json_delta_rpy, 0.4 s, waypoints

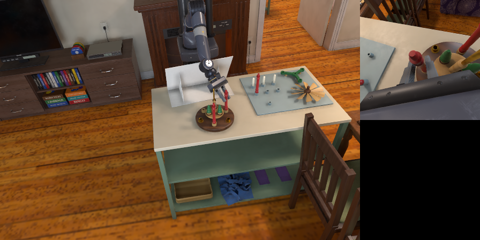R 729 97 125, 59 39 -70, 55 -83 1, 26. Base. Camera 1961 -197 1112, -75 1 -67, 11 99 -11

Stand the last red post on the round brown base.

{"arm": {"position": {"x": -48.6, "y": -5.0, "z": 144.4}, "rotation": {"roll": 0.2, "pitch": -5.9, "yaw": -0.1}}, "base": {"forward": 0.0, "left": 0.2, "turn_left": 0.0}}
